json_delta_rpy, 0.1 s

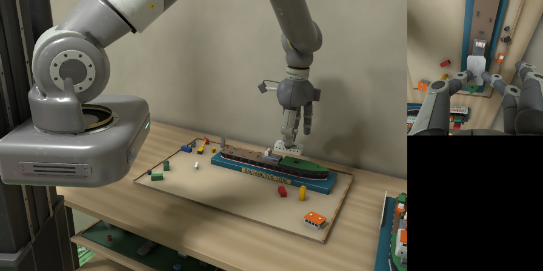R 511 388 128, -1 0 -100, 34 94 0, 18, tips 0 -17 176, 30 95 176, 0 24 178, -30 95 176. Base. Camera 332 -660 567, -6 92 -39, 100 7 1

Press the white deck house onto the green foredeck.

{"arm": {"position": {"x": 5.2, "y": -1.0, "z": -5.6}, "rotation": {"roll": -0.3, "pitch": -0.1, "yaw": -0.8}, "grip": 0.02}}
